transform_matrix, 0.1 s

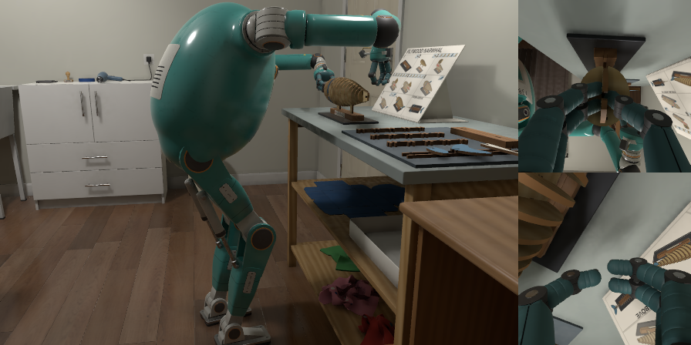R 567 -95 926, 5 -1 -100, 91 41 4, 7, tips 0 -12 130, 12 11 130, -12 11 131. L 518 166 905, -21 -86 -46, 97 -24 1, 0, tips 0 8 145, 12 -9 146, -12 -9 146. Base. Camera -480 -1473 1017, 37 90 -24, 92 -38 -1
right matrix: -0.413 0.910 0.051 0.567 0.910 0.413 -0.008 -0.095 -0.029 0.043 -0.999 0.926; gripper: 0.007; thumb: 0.000 -0.012 0.130; index: 0.012 0.011 0.130; middle: -0.012 0.011 0.131
left matrix: 0.119 0.971 -0.209 0.518 0.447 -0.240 -0.862 0.166 -0.886 0.009 -0.463 0.905; gripper: 0.000; thumb: 0.000 0.008 0.145; index: 0.012 -0.009 0.146; middle: -0.012 -0.009 0.146
base: 0.000 0.000 0.000

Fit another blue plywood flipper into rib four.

right matrix: -0.137 0.989 0.047 0.560 0.990 0.138 -0.023 -0.148 -0.029 0.043 -0.999 0.925; thumb: 0.000 -0.013 0.130; middle: -0.012 0.012 0.131
left matrix: 0.120 0.971 -0.209 0.518 0.448 -0.240 -0.861 0.167 -0.886 0.009 -0.463 0.905; thumb: 0.000 -0.011 0.134; index: 0.012 0.007 0.138; middle: -0.012 0.009 0.137
